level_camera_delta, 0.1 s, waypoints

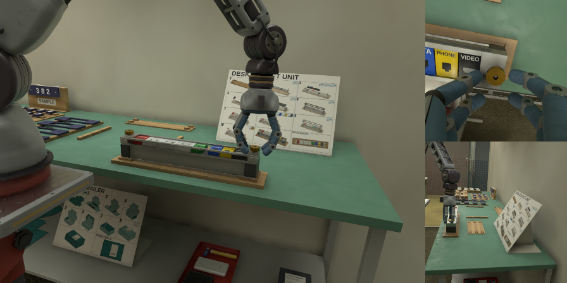R 119 221 669, 0 100 -6, 100 0 -10, 34, tips 19 -25 146, 18 25 146, -18 25 147, -18 -24 146. Base. Camera 322, 1 30 95, 100 -4 0

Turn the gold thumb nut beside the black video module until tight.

R512500503499415500501t500500500i500500500m500500500r500501500 B500499500
